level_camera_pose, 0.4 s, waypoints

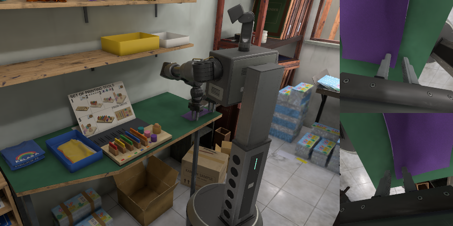R 350 872 1770, 0 100 0, -69 0 72, 26. L 207 874 1632, 1 100 0, 69 0 -72, 26. Base. Camera 895, 1 46 89, 100 -2 0
R588718693500600500431500572026 L552718658501600500569500428026 B500500500

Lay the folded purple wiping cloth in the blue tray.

R588715693500600501431499572026 L551716658500600499569500428026
